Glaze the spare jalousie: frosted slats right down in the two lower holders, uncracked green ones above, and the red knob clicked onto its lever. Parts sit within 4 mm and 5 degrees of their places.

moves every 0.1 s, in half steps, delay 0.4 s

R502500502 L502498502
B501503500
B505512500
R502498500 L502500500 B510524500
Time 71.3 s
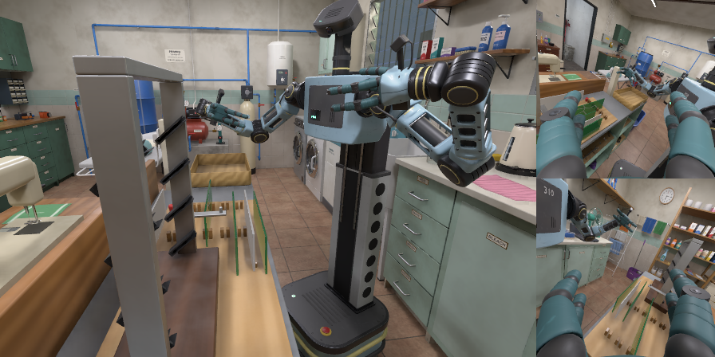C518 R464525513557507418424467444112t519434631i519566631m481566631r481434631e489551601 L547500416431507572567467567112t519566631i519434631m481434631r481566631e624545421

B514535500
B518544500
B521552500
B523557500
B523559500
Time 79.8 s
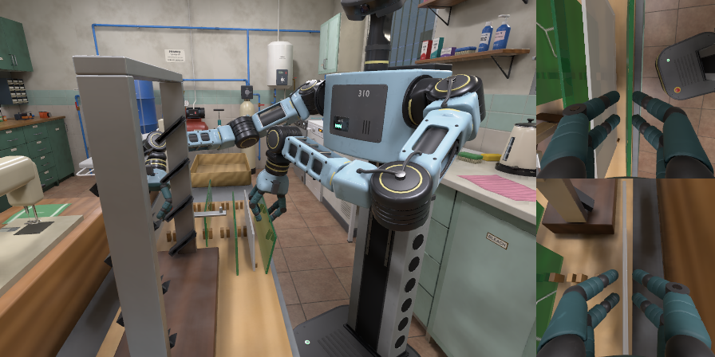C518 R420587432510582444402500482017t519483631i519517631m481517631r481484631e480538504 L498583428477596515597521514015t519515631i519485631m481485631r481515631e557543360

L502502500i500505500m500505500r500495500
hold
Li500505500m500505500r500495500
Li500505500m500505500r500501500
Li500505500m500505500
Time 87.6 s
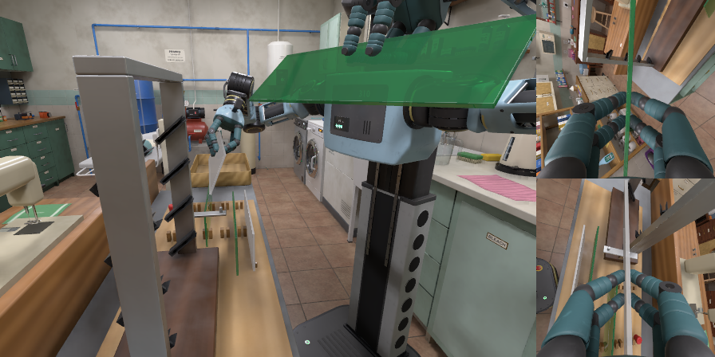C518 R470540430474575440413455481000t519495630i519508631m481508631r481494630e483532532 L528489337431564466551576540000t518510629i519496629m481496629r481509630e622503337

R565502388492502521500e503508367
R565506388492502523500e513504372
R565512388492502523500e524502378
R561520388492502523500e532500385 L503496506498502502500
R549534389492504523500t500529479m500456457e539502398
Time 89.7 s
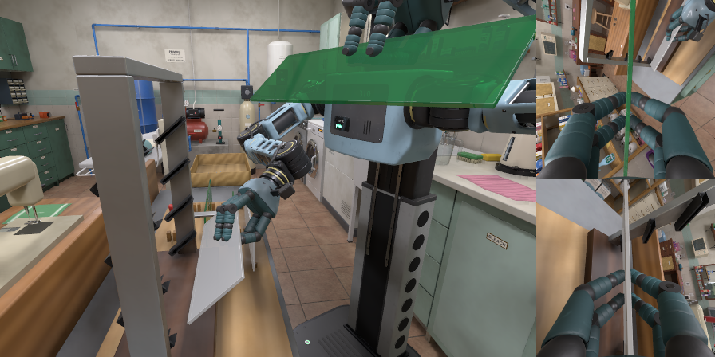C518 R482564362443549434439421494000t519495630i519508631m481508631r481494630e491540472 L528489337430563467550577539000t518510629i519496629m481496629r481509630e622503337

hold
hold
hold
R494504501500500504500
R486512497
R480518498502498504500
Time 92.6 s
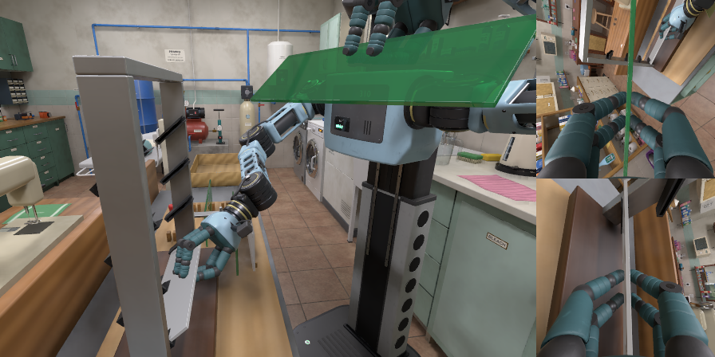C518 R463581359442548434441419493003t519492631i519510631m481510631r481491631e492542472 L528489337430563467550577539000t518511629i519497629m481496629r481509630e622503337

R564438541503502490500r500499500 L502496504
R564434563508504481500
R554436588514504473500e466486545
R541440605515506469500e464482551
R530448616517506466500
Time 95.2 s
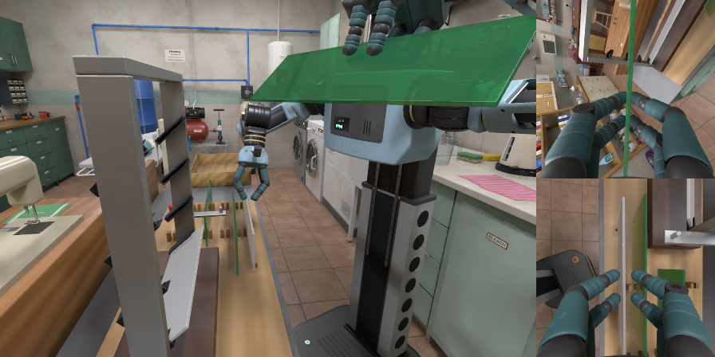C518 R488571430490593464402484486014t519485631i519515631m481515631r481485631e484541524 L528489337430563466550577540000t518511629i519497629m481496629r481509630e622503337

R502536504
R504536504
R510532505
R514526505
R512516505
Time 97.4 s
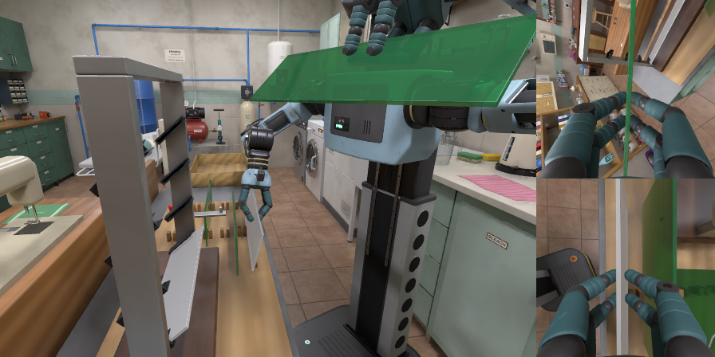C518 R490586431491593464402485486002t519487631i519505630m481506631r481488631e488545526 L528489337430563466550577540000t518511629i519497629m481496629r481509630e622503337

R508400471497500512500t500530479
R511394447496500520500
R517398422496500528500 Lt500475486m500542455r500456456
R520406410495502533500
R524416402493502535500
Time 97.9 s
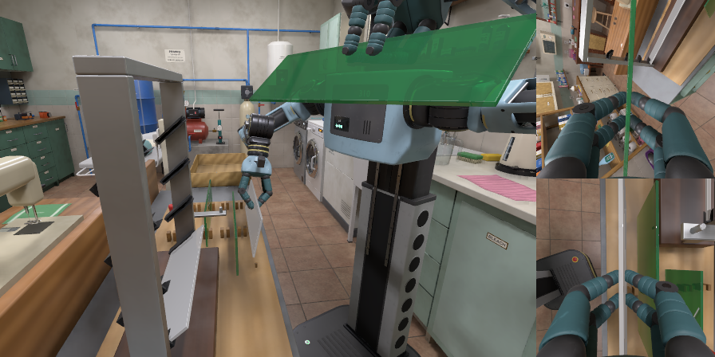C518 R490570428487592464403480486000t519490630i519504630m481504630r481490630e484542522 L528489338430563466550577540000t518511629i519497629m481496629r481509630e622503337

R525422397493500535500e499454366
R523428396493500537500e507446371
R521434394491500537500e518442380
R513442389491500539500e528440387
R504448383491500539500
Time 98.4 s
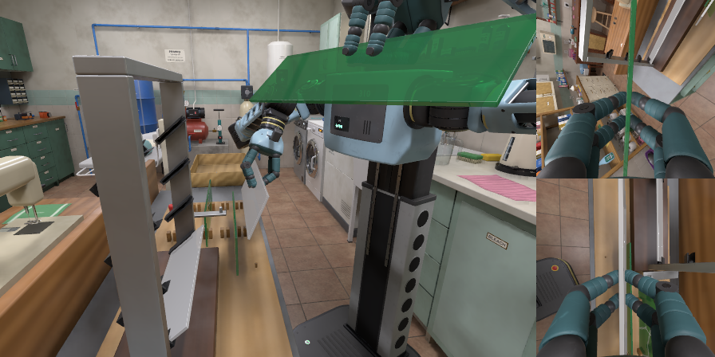C518 R493552408466586461410459488000t519490630i519504630m481504630r481490630e480536492 L528489337430563466550577540000t518511629i519497629m481496629r481509630e622503337

R492460382491500539500
R478470385491500537500
R461490397493500533500
R449506416492498527500
R449518446496498518500
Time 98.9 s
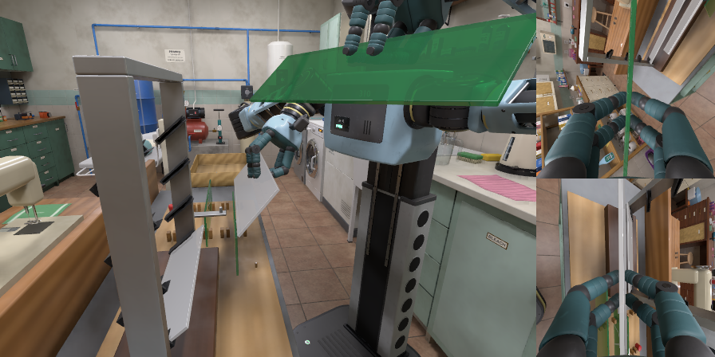C518 R494540381443571458426434491000t519490630i519504630m481504630r481490630e486523466 L528489337430563466550577540000t518511629i519497629m481496629r481509630e622503337

R458520474e504498496
R475514494
R488506503
hold
R500498504498500500500
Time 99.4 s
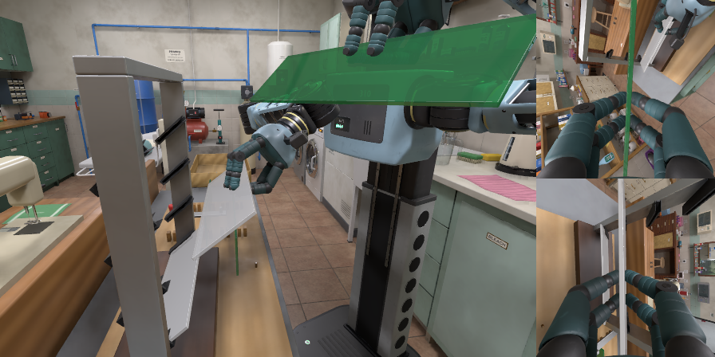C518 R484541363431558457439421493000t519490630i519504630m481504630r481490630e493519458 L528489337430563466550577540000t518511629i519497629m481496629r481509630e622503337

hold
hold
R490502503500500498500
R480508502501498494500
R474512500503498492500
R474514498503498492500
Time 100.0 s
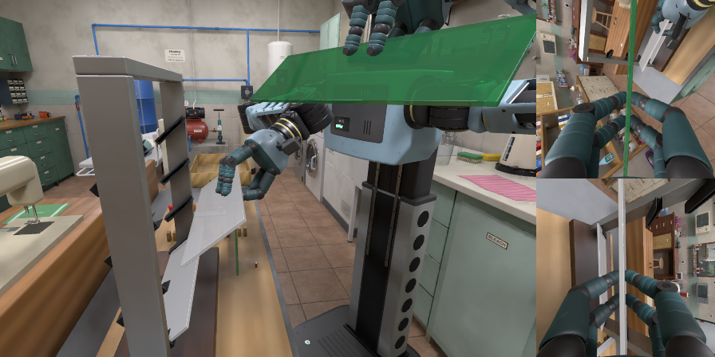C518 R483542363431557456439421493000t519490630i519504630m481504630r481490630e492519458 L528489337430563466550577540000t518511629i519497629m481496629r481509630e622503337

R476512498
R478514500t500530480r500544459
R476518500500500500500
R470524501 L503496506i500538464
R460530499
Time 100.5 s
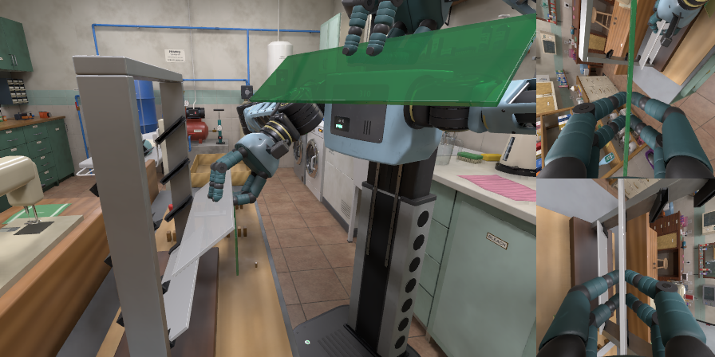C518 R477545362434562456435425491000t519490630i519504630m481504630r481490630e491520459 L528489337430563466550577540000t518511629i519497629m481496629r481509630e622503337

R451538494
R451538494
R458532498
R470522501
R482514502
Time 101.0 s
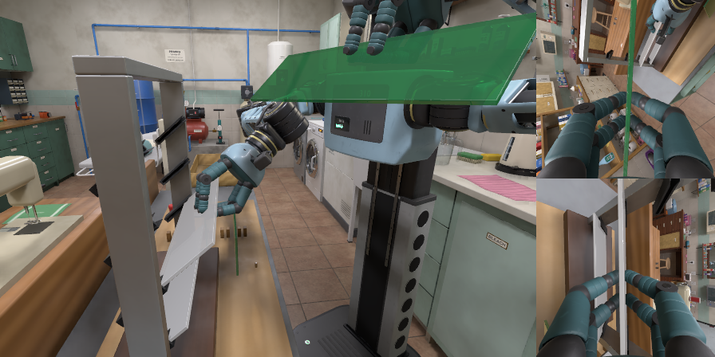C518 R469552361435562457435425491000t519490630i519504630m481504630r481490630e491523460 L528489337430563466550577540000t518511629i519497629m481496629r481509630e622503337

R492504503
hold
R498498504
hold
hold
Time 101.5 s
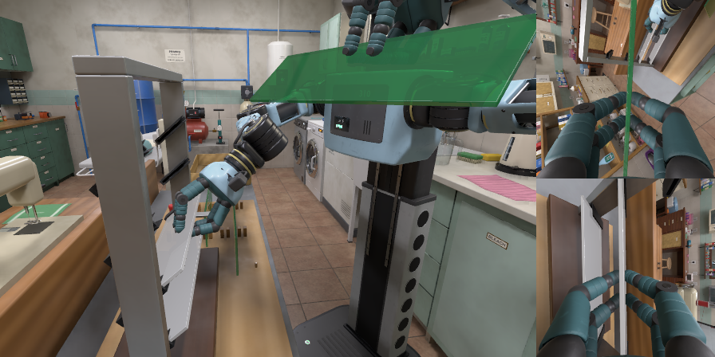C518 R463558360435562457435425491000t519490630i519504630m481504630r481490630e491525461 L528489337430563466550577540000t518511629i519497629m481496629r481509630e622503337

R500500504500500500500t500516492i500476483m500475483r500527483
R502500504t499500500i500501500m500500501r500499500
R504502504t500498500i500502500m500502500r500498500
R506498505t500496500i500504500m500504500r500496500
R517490507t500496500i500503500m500504499r500497500e498492500
R531478509t500497500
R547460514t500501500r500499500
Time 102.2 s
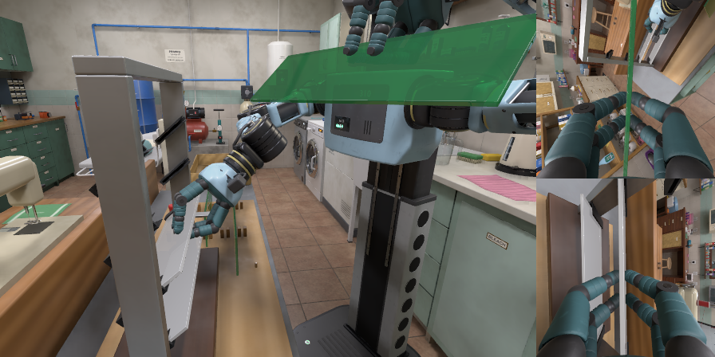C518 R463558360434562457435425491002t518488630i519506630m481506631r481488631e492525460 L529489337430563466550577540000t518511629i519497629m481496629r481509630e622503337

R562448521500500496500
R566444545497498486500
R562448569494496476500i500504500m500504500e464498545
R544460595493494466500t500499500i500506500m500505500r500499500
R529474610493494460500t500498501i500506501m500506501r500498500 L497496508
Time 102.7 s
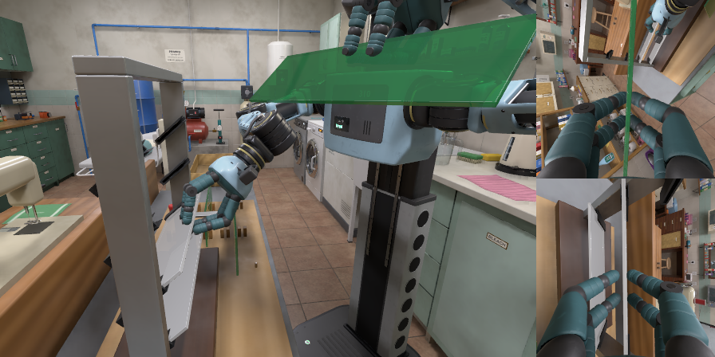C518 R470552362435562457434425491007t518486630i519509630m481510630r481485631e490523461 L528489337430563466550577540000t518511629i519497629m481496629r481509630e622503337

R514488619492494457500t500497501i500505501 L489502513500506500500
R504498620490494455500 L478512522500510500500
R494510621490494455500e473538631 L459524536500518502500
R486520622492492457500 L440534549500524502500
R482530620492492457500 L425542561500532502500m500542454r500456455
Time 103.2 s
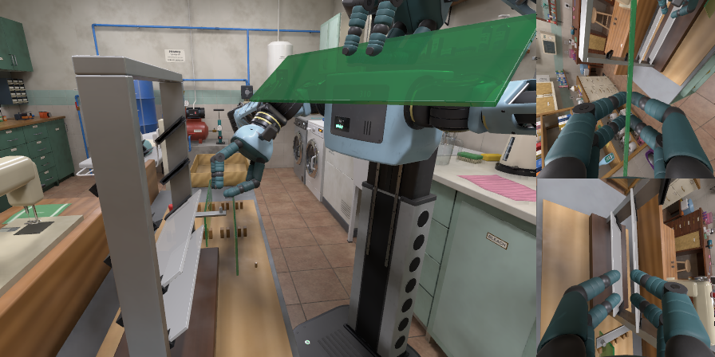C518 R481544381454573450418443492014t518485631i519515631m481515631r481484631e481526478 L528489338430563467551577540000t518511629i519497629m481496629r481509630e621503337

R482540616492492455500 L417546567500534502500
R483552612490492455500 L413548568500536504500
R485562606490492457500 L413550564500534504500
R490574591493494462500 L411554558500534502500
R492582573493496468500 L410556554500532502500
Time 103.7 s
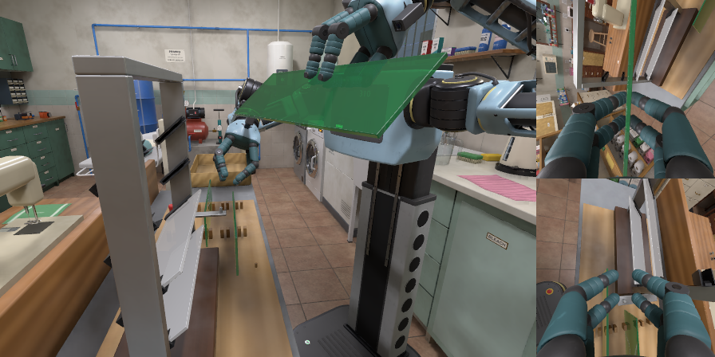C518 R479549407484580442404473490017t518484631i519516631m481516631r481484631e478535509 L514498349425563482557577530000t518511629i519497629m481496629r481509630e613506334

R496574547496498478500 L413558542500526502500
R498556524499498488500 L420556529500520504500
R501532510 L439544515500512502500
L460532505500506502500
L482514502
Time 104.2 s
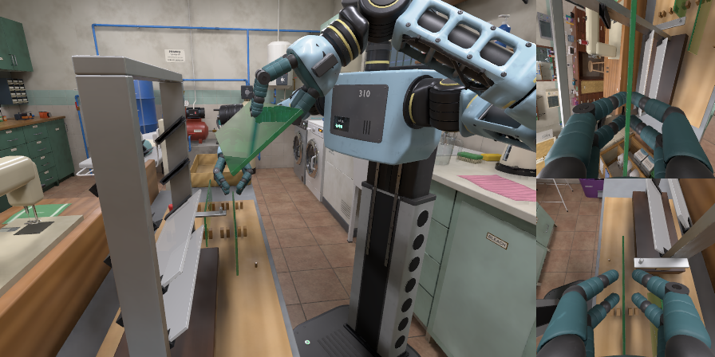C518 R477565426508577436401499486017t518484631i519516631m481516631r481484631e487538534 L493511362422562502562577515000t518511629i519497629m481496629r481509630e597514333

hold
hold
L502498502
hold
hold
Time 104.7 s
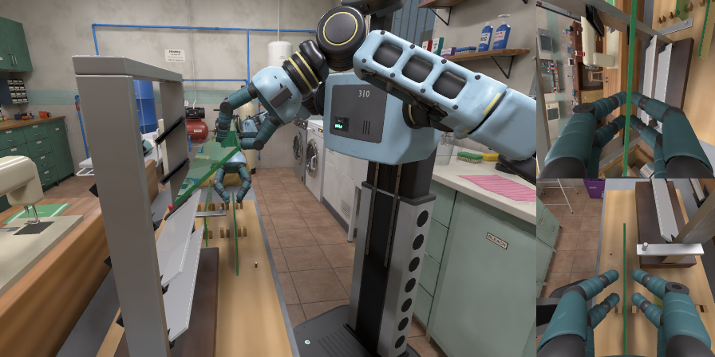C518 R477570427510577437401501486017t518484631i519516631m481516631r481484631e489539536 L483518363422562506562577512000t518511629i519497629m481496629r481509630e590518334

hold
R504498500 L504496500
hold
hold
hold
L494504499500502502500
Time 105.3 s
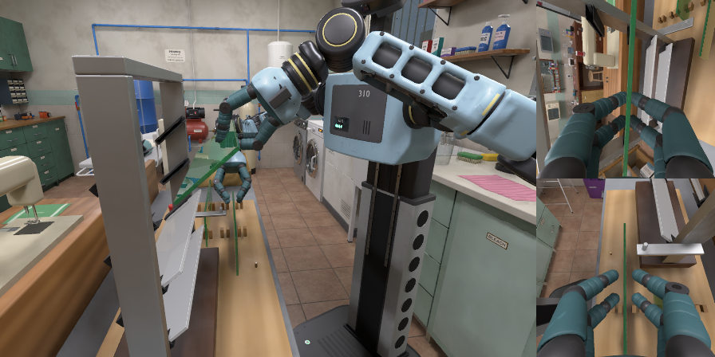C518 R477570427510577437401501486017t518484631i519516631m481516631r481484631e489539535 L483518363422562506562578512000t518511629i519497629m481496629r481509630e590518334

L486512497
L480518496502500502500
L480518496
L480516498
L480514498
L476518498
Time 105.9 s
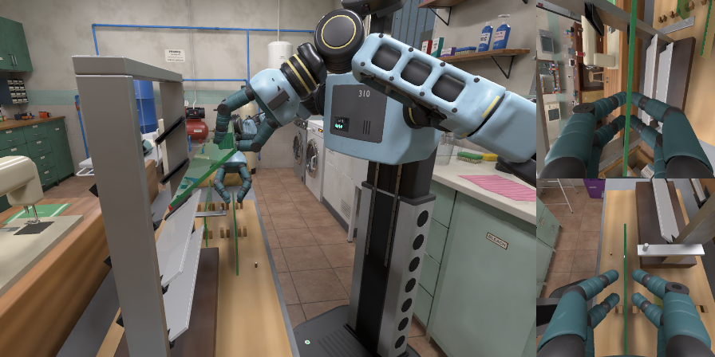C518 R477570426510577437401501486017t518484631i519516631m481516631r481484631e488539535 L481520362421561507562578512000t518511629i519497629m481496629r481509630e589519334

L470524497
L462532497
L457536494
L457536496
L463532495t501475487i499538465m499542453
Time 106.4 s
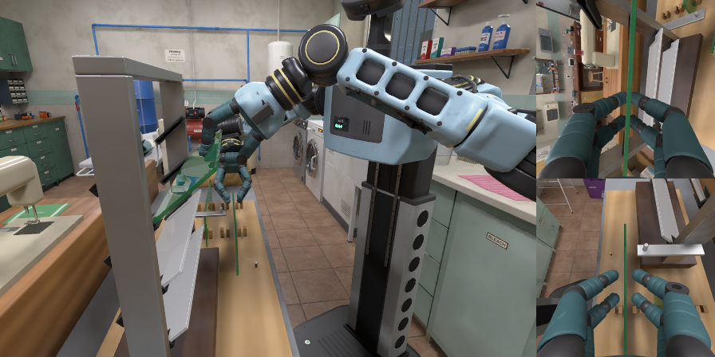C518 R477570426510577437401501486017t518484631i519516631m481516631r481484631e488539535 L476524362421561507562578513000t518511629i519497629m481496629r481509630e585521336

L474522498
L484514499
hold
hold
L502498500
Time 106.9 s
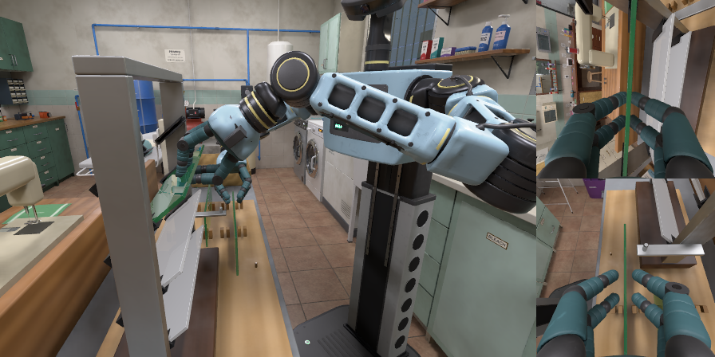C518 R477570426510577437401501486017t518484631i519516631m481516631r481484631e488539535 L466533360421561507562578513000t519511629i519497629m481496629r481509630e579524338

hold
hold
R502512500 L502500502t500481491i499531476m499536468r499462469
R502526498 L504500502t500493497i500512493m500515491r500485492
R502542498 L506500501t500501500i500499500m500499500r500501500
R502554500 L508498503t500503500i500497500m500497500r500503500
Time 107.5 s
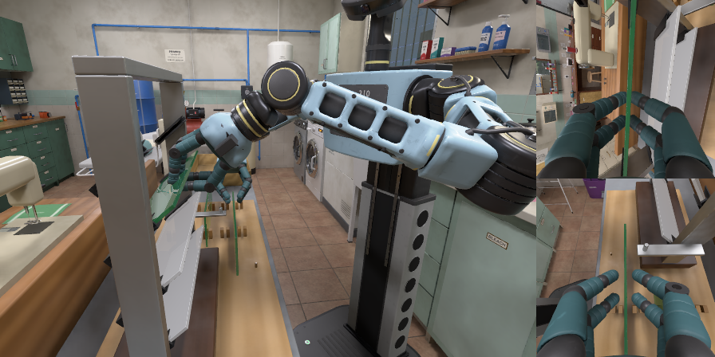C518 R477570426510577437401501486017t518484631i519516631m481516631r481484631e488539535 L464534360421561507561578513000t519511629i519497629m481496629r481509630e578525338

R502560502 L518490504t500504500i500497500m500497500r500504500
R504560502 L531480505
R504550502 L547466506t500499500
R504538502 L559458507500498500500i500500499
R502522502 L579456503500488500500m500501499
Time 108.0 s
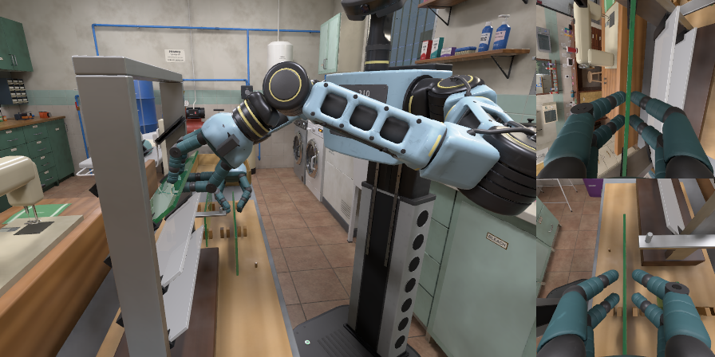C518 R477579426510577437401501485017t518484631i519516631m481516631r481484631e490542535 L465534360421561507561578513005t519514630i519493630m481491630r481512630e579525338

L592462496500478500500t500500501i500495500m500496499
L595478488500468500500t500502501i500493501m500494500r500501500
L589498480500462500500t500503501m500494501r500502501
L578516475500458500500i500495502
L570530470502458498500i500497501m500497501
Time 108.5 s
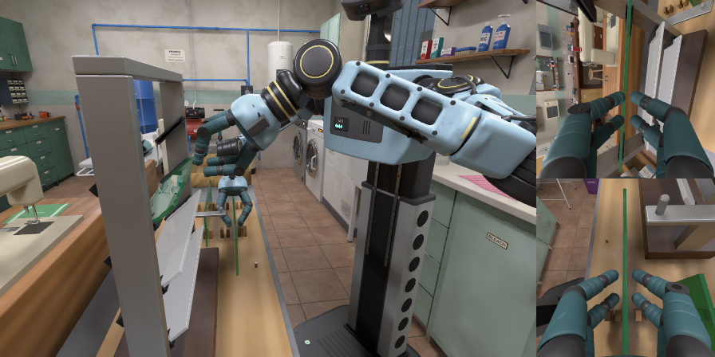C518 R477587426510577437401501485017t518484631i519516631m481516631r481484631e492545535 L480526361420561502560578516006t519513630i519491629m481490630r481514630e590521335

L563542466502458498500
L559550463500458500500
L555554461500458500500
L553554461500458500500
L549552464500460498500t500501500
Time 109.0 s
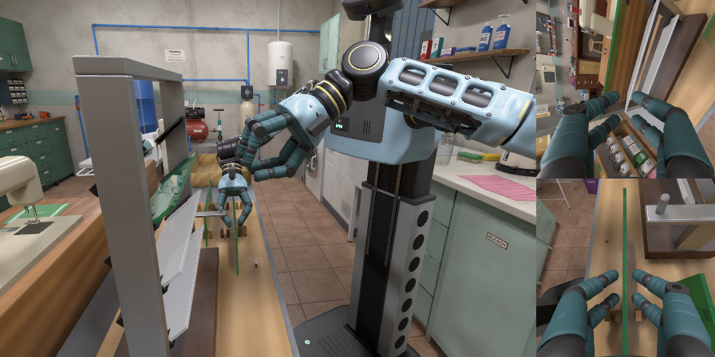C518 R477587426510577437401501486017t518484631i519516631m481516631r481484631e492545535 L497529354424561478552578535015t519516631i519484631m481484631r481516631e605518334

L543546468500464498500
L534536475500472498500
L525524482500480500500
L513512491
L508504497
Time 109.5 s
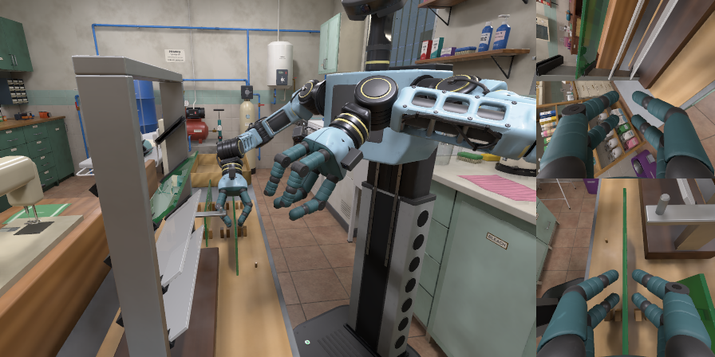C518 R477587426510577437401501486017t518484631i519516631m481516631r481484631e492545535 L509541344434561455539578549017t519516631i519484631m481484631r481516631e612518335

hold
hold
hold
R502500502t500505500i500495500m500495500r500504500
R502502502
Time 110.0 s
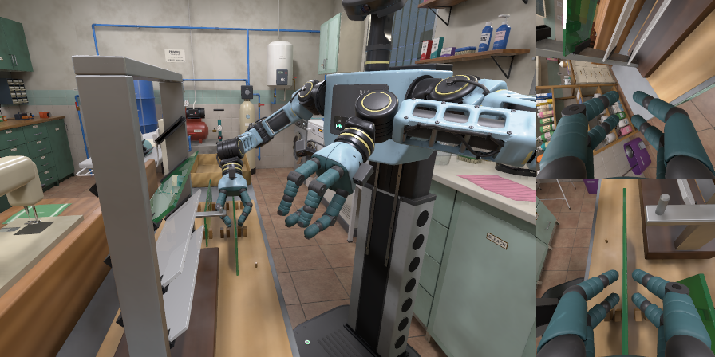C518 R477587426510577437401501486017t518484631i519516631m481516631r481484631e492545535 L512545342439561450534578552017t519517631i519484631m481484631r481516631e614518335

Ri500495500r500504500e496494500
Rt500505500i500495500m500495500r500504500
Rt500505500i500495500m500495500r500504500
Ri500495500r500504500
Rt501500500i500499500m500499500r500504500
R502496500t500499500m500501500r500504501
R502484500t500514493i500479489m500480490r500518491
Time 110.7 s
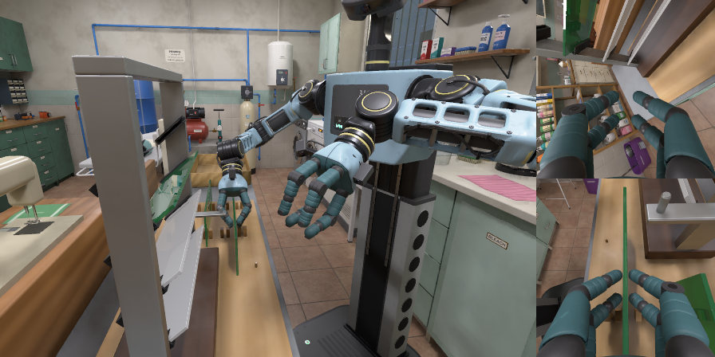C518 R477588426510577437401501486003t518490631i519510631m481510631r481489631e492544535 L512545342439561450534578552017t519517631i519484631m481484631r481516631e614518335

R500466500t500527484i500462473m500463474r500534475
R502440500498500502500t500534475i500454456m500454457r500544457
R504420498t500532476
R511400489497500508500r500542459
R516388477497500514500t500531477
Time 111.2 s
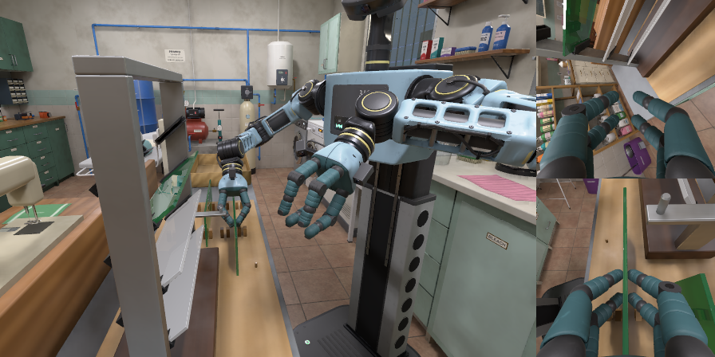C518 R477586426510577437401501486000t519492631i519508631m481508631r481492631e491543535 L512545342439561450534578552017t519517631i519484631m481484631r481516631e613518335

R523382464496500520500
R528384455496500522500
R532386449494500527500
R534388447494502529500
R535392445494502529500
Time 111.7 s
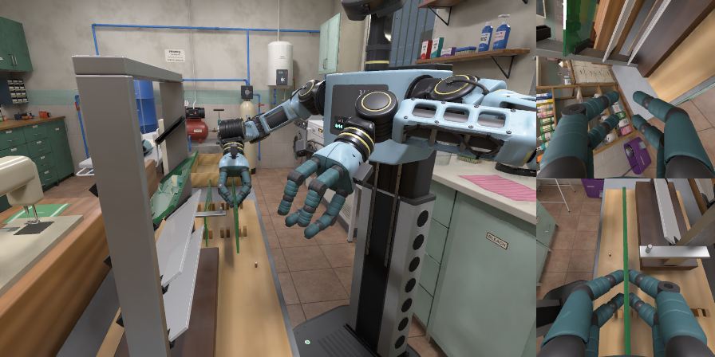C518 R479564422504576436401493486000t519493630i519507631m481507631r481493630e487539532 L512545342439561449534578552017t519517631i519484631m481484631r481516631e614518335

R535394443495502531500
R535396439493500531500
R535396437493500531500e479444395
R535396435492500529500e487434395
R533398435494500529500e495428396
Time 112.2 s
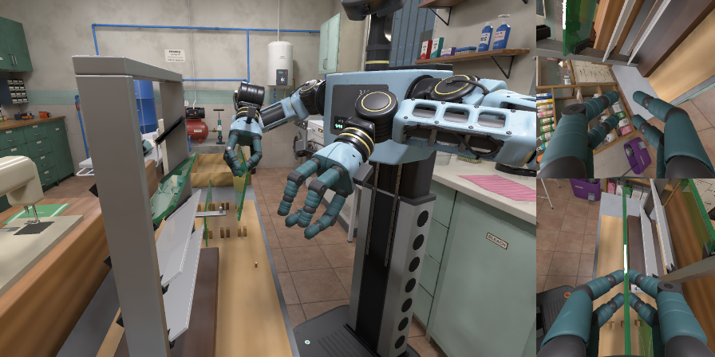C518 R485542411488574433404473487000t519493630i519507631m481507631r481493630e478534512 L512545342439561449534578552017t519517631i519484631m481484631r481516631e613518335

R530402431495500531500e504428401
R524406426493502531500e512426409
R515410418493502533500
R505414413493500533500
R488424411493500535500
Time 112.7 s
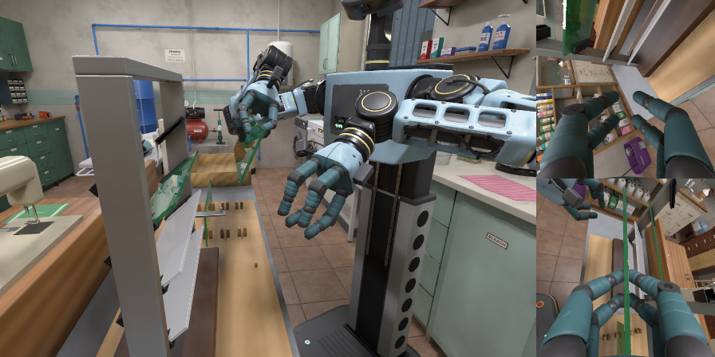C518 R492519395471566431413451489000t519493630i519507631m481507631r481493630e476520488 L512545342439561449534578552017t519517631i519484631m481484631r481516631e613518335

R474438410493500533500
R459460419492500529500
R450484436494500525500
R450504460495500516500
R460512481
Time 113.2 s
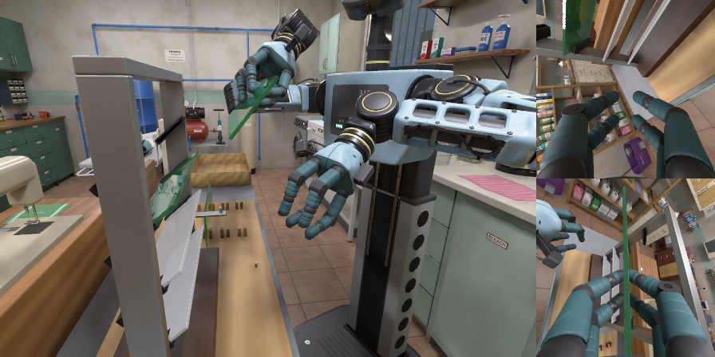C518 R492500375455554429428431492000t519493630i519507631m481507631r481493630e482504470 L512545341439561449534578552017t519517631i519484631m481484631r481516631e613518335

R476512496
hold
hold
hold
hold
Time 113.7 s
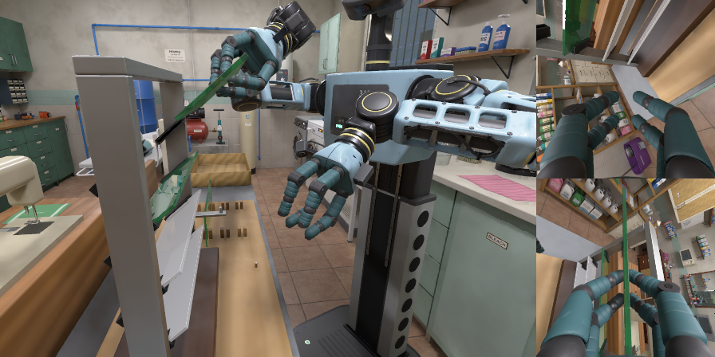C518 R483498363448546428439421494000t519493630i519507631m481507631r481493630e484504467 L512545342439561450534578552017t519517631i519484631m481484631r481516631e613518335

R500498504
hold
R499498506t500530478i500455456r500542460
hold
hold
hold
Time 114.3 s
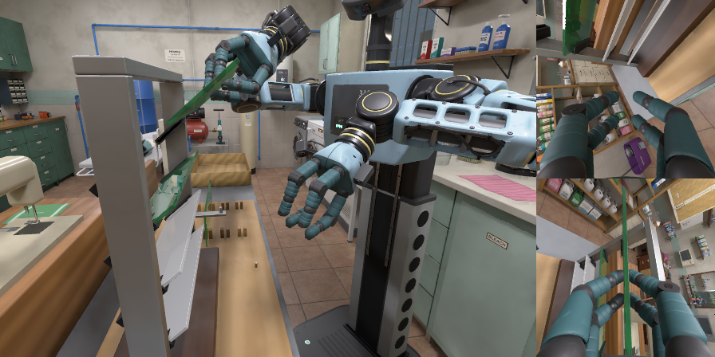C518 R482499363448546428439421494000t519493630i519507631m481507631r481493630e484504468 L512545342439561450534578552017t519517631i519484631m481484631r481516631e613518335

R492504503500500502500
R484512499
R478518498502500502500e497506506
R476518500e495502508
R478516502
R480516502
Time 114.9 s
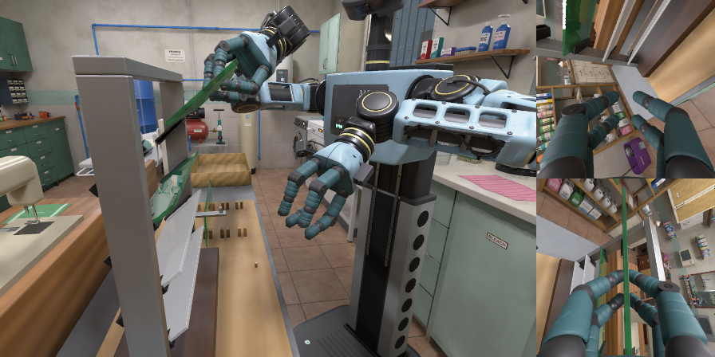C518 R481499363448545428439421494000t519493630i519507631m481507631r481493630e483505468 L512545342439561450534578552017t519517631i519484631m481484631r481516631e613518335

R476520500
R468524499
R460532497
R454536498
R454536498
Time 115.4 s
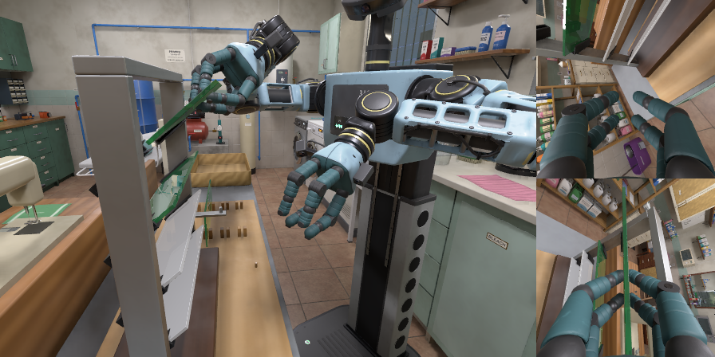C518 R475505362448546428439421493000t519493630i519507631m481507631r481493630e482507470 L512545342439561450534578552017t519517631i519484631m481484631r481516631e614518335

R460532499
R472522500
R482514502
hold
hold
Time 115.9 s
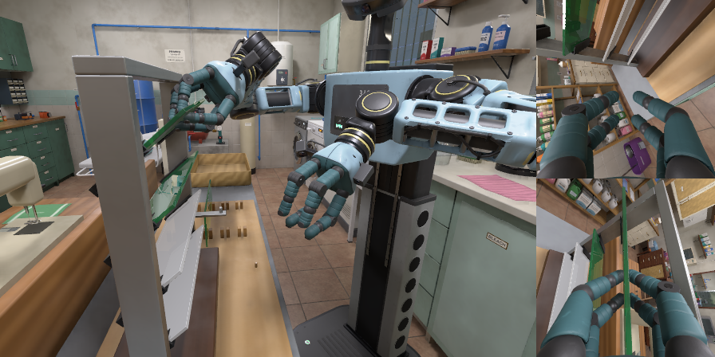C518 R465512360448546428439421493000t519493630i519507631m481507631r481493631e481511472 L512545342439561450534578552017t519517631i519484631m481484631r481516631e614518335

R500498504
hold
hold
Rt500516491i500472482m500473482r500526484
R502498504t499500500i500499500m500500501r500500501
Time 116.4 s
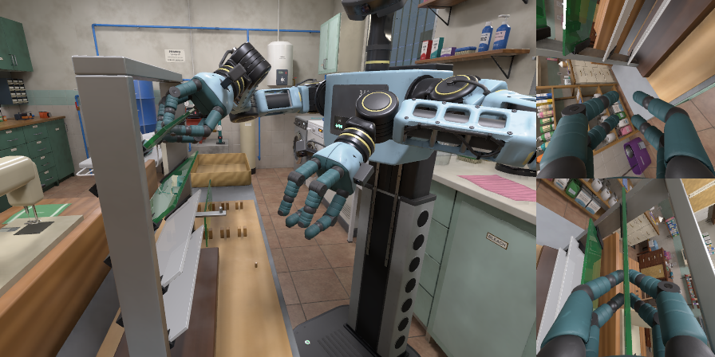C518 R462515360448546428439421493000t519493630i519507631m481507631r481493631e481512472 L512545342439561450534578552017t519517631i519484631m481484631r481516631e614518335

Rt500498500i500502500m500502500r500498500
R506496503t500496500i500504500m500504500r500496500
R516486505t500490500i500511499m500511499r500490499
R531474507t500480500i500521499m500521499r500480499
R549458512t500485501i500516500m500516500r500484500
R562448517i500510500r500490500e505470488
R567450530498504496500m500503500e502472496
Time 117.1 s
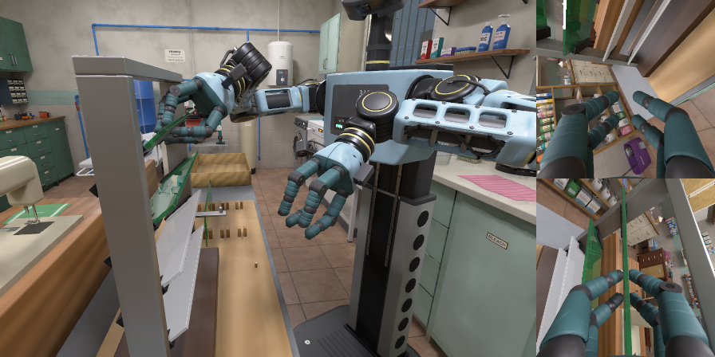C518 R464514360448546428439421494013t518485630i519514631m481514631r481486631e481512472 L512545342439561450534578552017t519517631i519484631m481484631r481516631e613518335

R564458547495510492500
R551482576493520487500
R535502599488528483500
R514526615486534479500
R496540621486536477500e475538562
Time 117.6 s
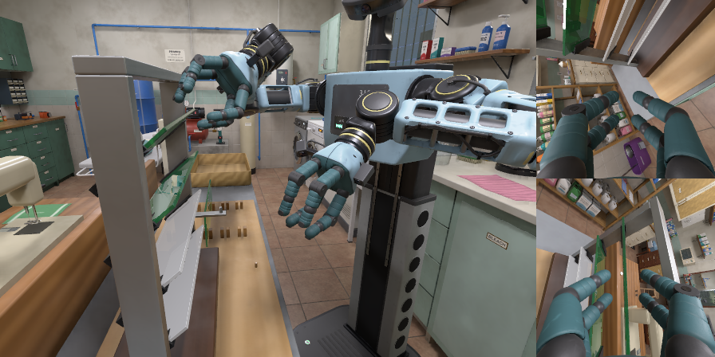C518 R477504366446546429437422497038t518473631i519527631m481527631r481473631e481507471 L512545342439561450534578552017t519517631i519484631m481484631r481516631e614518335

R482550620486538475500
R472556617488538477500
R461562612488538477500
R453564608488536477500e491548587
R445564603488536477500e494542595
